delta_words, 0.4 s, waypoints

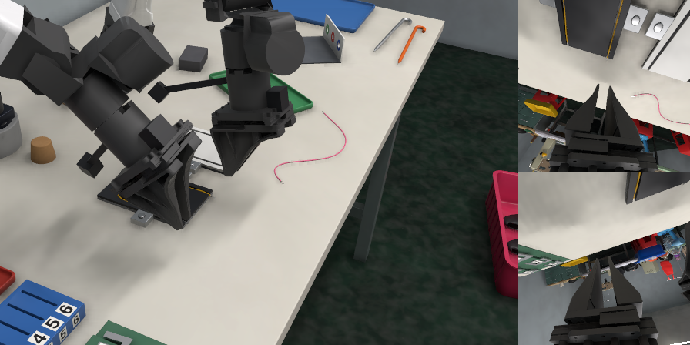R -66 499 589, 70 68 -23, 42 -13 90, 16. L -6 512 722, 18 95 -25, 39 17 91, 16. Camera 572, 4 58 81, 100 -7 0

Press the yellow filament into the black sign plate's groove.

R left 4 up 26 near 6 tipleft 1 close 1 L right 17 up 36 away 34 tipaway 1 ccw 1
